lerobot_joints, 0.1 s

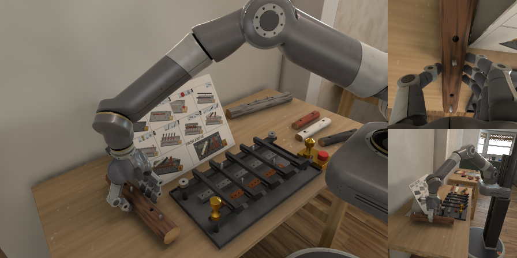R joints -36 56 15 71 -35 66 127, 540 474 56, 0 -3 -100, 0 -100 3, 47, tips 0 -35 175, 30 35 178, 0 35 178, -30 35 178. Torso joints 756. Base. Camera -3 698 644, 64 -54 -54, -67 -74 -6
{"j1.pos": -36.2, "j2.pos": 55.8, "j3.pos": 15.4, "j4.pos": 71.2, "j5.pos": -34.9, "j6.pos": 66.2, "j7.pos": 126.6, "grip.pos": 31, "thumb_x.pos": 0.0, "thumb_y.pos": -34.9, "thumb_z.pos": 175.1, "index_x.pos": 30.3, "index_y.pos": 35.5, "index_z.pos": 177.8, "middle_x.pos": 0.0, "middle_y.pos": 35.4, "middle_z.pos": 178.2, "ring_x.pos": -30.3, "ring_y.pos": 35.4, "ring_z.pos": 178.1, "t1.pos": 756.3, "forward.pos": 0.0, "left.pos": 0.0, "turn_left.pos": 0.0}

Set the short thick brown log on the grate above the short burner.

{"j1.pos": -32.8, "j2.pos": 49.9, "j3.pos": 19.2, "j4.pos": 76.1, "j5.pos": -37.7, "j6.pos": 68.3, "j7.pos": 119.5, "grip.pos": 21, "thumb_x.pos": 0.0, "thumb_y.pos": -7.1, "thumb_z.pos": 166.0, "index_x.pos": 30.3, "index_y.pos": 20.7, "index_z.pos": 174.4, "middle_x.pos": 0.0, "middle_y.pos": 19.7, "middle_z.pos": 174.7, "ring_x.pos": -30.3, "ring_y.pos": 19.7, "ring_z.pos": 174.6, "t1.pos": 755.6, "forward.pos": 0.1, "left.pos": 0.0, "turn_left.pos": 0.0}
